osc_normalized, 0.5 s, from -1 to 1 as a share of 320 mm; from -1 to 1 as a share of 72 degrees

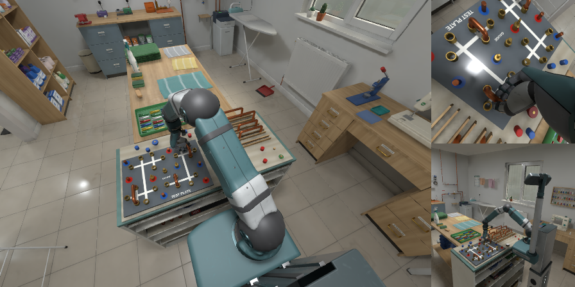R 578 102 79, -3 -61 -79, -2 79 -61, 12, tips 15 31 125, 24 58 126, 7 58 125. Base. Head -21 51. Camera 11 146 792, 58 -22 -78, -35 -94 0

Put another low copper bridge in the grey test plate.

[-0.002, 0.006, -0.019, 0.000, 0.000, 0.000, 0.82, 0.000, 0.000, 0.000, 0.000, 0.000, 0.000, 0.000, 0.000, 0.000, 0.000, 0.000, 0.000, 0.000, 0.000]
